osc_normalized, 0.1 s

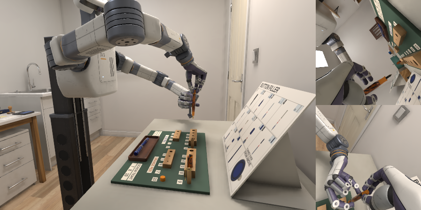R 545 30 1027, 0 1 -100, 71 71 0, 5, tips 15 37 124, 24 56 125, 6 56 125, -10 43 56, -22 41 52. L 540 32 957, 54 -84 4, 84 54 -7, 30, tips 15 -24 125, 24 -69 126, 6 -69 125, -10 -40 66, -21 -39 60. Base. Camera 570 -825 1121, -22 96 -18, 97 22 -3

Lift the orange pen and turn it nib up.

[0.000, 0.000, 0.000, 0.000, 0.000, 0.000, 1.00, 0.000, 0.000, 0.000, 0.000, 0.000, 0.000, 0.000, 0.000, 0.000, 0.000, 0.000, 0.000, 0.000, 0.000, 0.000, 0.000, 0.000, 0.000, 0.000, 0.000, 0.000, 0.51, -0.001, -0.037, 0.000, 0.000, 0.038, 0.000, 0.000, 0.032, 0.000, 0.000, 0.000, 0.000, 0.000, 0.000, 0.000, 0.000, 0.000, 0.000]
